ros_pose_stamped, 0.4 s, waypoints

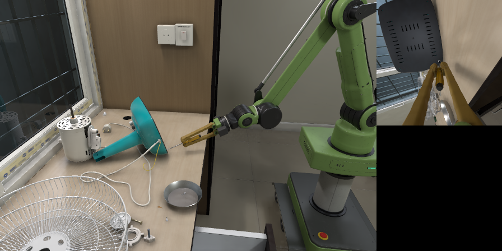R 334 -780 51, 29 -89 -36, -22 30 -93, 8. Camera 1252 -644 606, -88 -12 -46, -13 99 0
pose: {position: {x: 0.3345, y: -0.7795, z: 0.0511}, orientation: {x: -0.178, y: 0.805, z: -0.563, w: 0.057}}
gripper: {position: 0.0077}

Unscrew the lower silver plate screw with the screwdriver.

pose: {position: {x: 0.3355, y: -0.7778, z: 0.0478}, orientation: {x: 0.139, y: 0.814, z: -0.497, w: 0.267}}
gripper: {position: 0.0000}
